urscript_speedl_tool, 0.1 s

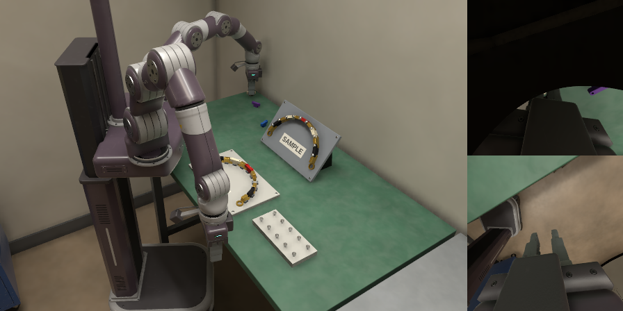R -45 800 688, 0 100 0, 26 0 -96, 26. L 89 877 1743, 0 100 0, 9 0 -100, 10. Base. Camera 1753, 0 59 81, 100 -1 0

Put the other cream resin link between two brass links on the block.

speedl(in_tool([0.001, -0.004, -0.002, 0.00, 0.00, 0.00]), a=5) # right
rq_move(186) # right
speedl(in_tool([-0.005, 0.051, -0.141, 0.00, -0.01, 0.17]), a=5) # left
rq_move(254) # left
set_base([0.000, 0.000, 0.00])
